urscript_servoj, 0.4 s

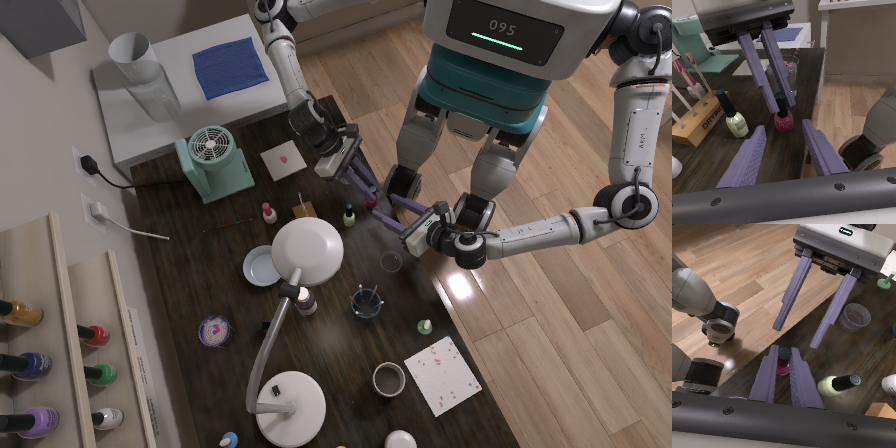R joints 42 61 -59 112 -83 60 -54, 392 -137 61, 0 64 -77, 100 0 0, 17. L joints 58 24 -82 77 -56 55 -83, 409 -89 49, -30 -81 -50, -94 34 0, 54. Torso joints 325. Base. Camera 858 41 994, -34 -21 -91, -46 89 -4
servoj([0.7380, 1.0641, -1.0248, 1.9570, -1.4485, 1.0471, -0.9385]) # right
rq_move(222) # right
servoj([1.0173, 0.4116, -1.4367, 1.3394, -0.9716, 0.9574, -1.4506]) # left
rq_move(147) # left
set_torso([0.325])
set_base([0.000, 0.000, 0.0000])

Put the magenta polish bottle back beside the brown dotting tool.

servoj([0.7910, 1.0820, -0.9948, 1.9961, -1.4163, 1.1015, -0.8742]) # right
rq_move(236) # right
set_base([0.000, 0.000, 0.0001])
